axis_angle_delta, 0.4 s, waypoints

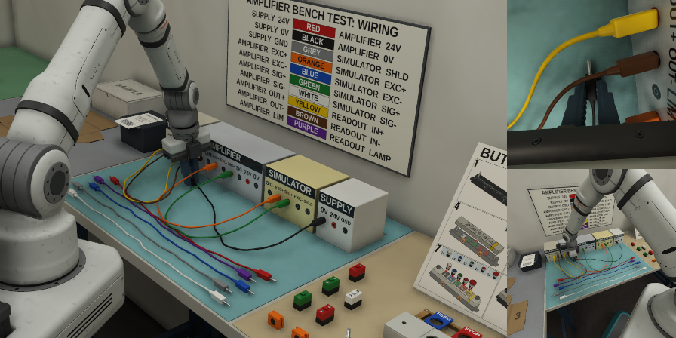R 649 -8 16, 12 -6 -99, 80 -58 14, 11. Base. Camera -719 -658 700, 86 31 -40, 35 -94 4

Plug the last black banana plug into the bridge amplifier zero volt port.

position: -0.3 -0.4 0.6; gripper: 0.0
